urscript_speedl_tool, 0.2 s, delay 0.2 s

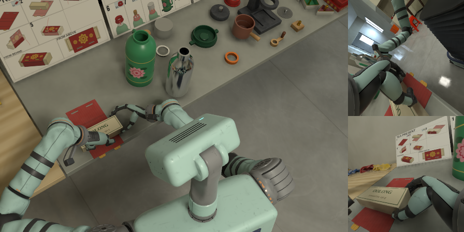R -75 1123 612, -71 50 -50, -58 0 82, 59, tips 13 3 105, 18 75 105, 4 76 106. L -122 1103 505, 2 99 13, -95 6 -30, 20, tips 13 -17 90, 14 -61 91, 5 -37 63. Base. Camera 1150, 10 86 50, 99 -11 0

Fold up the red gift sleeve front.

speedl(in_tool([0.000, 0.000, 0.000, 0.00, 0.00, 0.00]), a=5) # right
rq_move(128) # right
set_thumb([0.005, 0.096, -0.011]) # right
set_index([0.000, -0.078, -0.005]) # right
set_middle([0.000, -0.019, -0.004]) # right
speedl(in_tool([0.028, 0.011, 0.073, -0.14, 0.17, -0.50]), a=5) # left
rq_move(189) # left
set_thumb([0.000, 0.000, 0.000]) # left
set_index([0.000, 0.000, 0.000]) # left
set_middle([0.000, 0.000, 0.000]) # left
set_base([0.000, 0.000, 0.00])
